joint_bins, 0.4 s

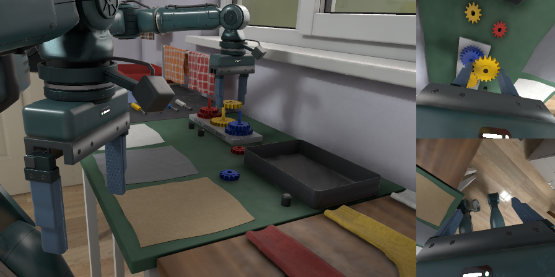R joints 89 39 -81 127 -86 97 -92, 334 -113 130, 0 0 -100, 0 -100 0, 110. L joints 62 90 -58 98 90 -94 -38, 372 515 114, 0 0 -100, -73 -69 0, 56. Torso joints 265. Base. Camera 530 -422 327, -21 92 -32, 97 23 3

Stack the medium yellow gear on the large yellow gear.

128 128 128 128 128 128 128 255 121 145 125 93 135 137 70 103 128 128 128 128
